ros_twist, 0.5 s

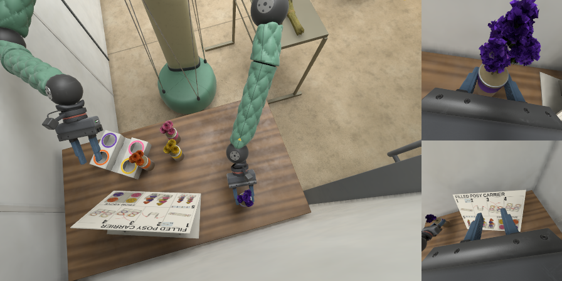R 971 -153 421, 81 8 -58, 10 -99 0, 39. L 1120 323 98, 85 6 -52, 8 -100 0, 53. Base. Camera 1168 248 1059, -32 -4 -95, 9 99 -7

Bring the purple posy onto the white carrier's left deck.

right_twist: {linear: {x: -0.001, y: 0.001, z: 0.000}, angular: {x: 0.00, y: 0.00, z: 0.00}}
right_gripper: {position: 0.039}
left_twist: {linear: {x: -0.067, y: -0.091, z: 0.185}, angular: {x: 0.00, y: 0.00, z: -0.10}}
left_gripper: {position: 0.044}
cmd_vel: {linear: {x: 0.000, y: 0.000}, angular: {z: 0.000}}
